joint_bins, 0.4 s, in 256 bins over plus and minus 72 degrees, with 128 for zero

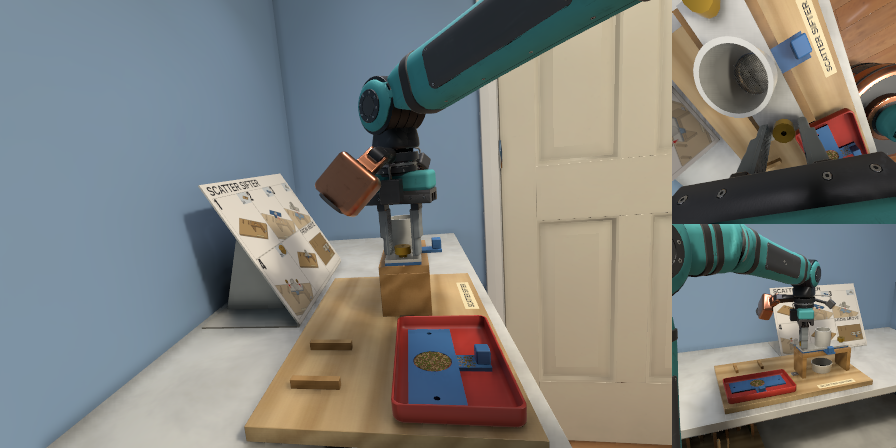R joints -6 0 102 0 77 -122, 653 59 132, 0 0 -100, -79 -61 0, 36. Camera 162 400 279, 90 -41 -16, -43 -90 -10

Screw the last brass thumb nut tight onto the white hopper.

128 128 128 128 128 75 84
